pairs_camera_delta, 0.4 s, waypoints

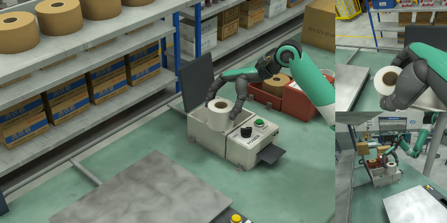R 173 -11 1330, -38 91 17, -66 -39 64, 76, tips 22 9 153, 30 106 155, 5 106 154. Camera 913, -5 -82 -57

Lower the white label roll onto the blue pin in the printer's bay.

position x=+13 y=-51 z=+74 rotation rx=+0.6 ry=+5.5 rz=+4.0 grip=-15 thumb thumb_x=+1 thumb_y=+18 thumb_z=-1 index index_x=+0 index_y=-11 index_z=+0 middle middle_x=+1 middle_y=-5 middle_z=+0
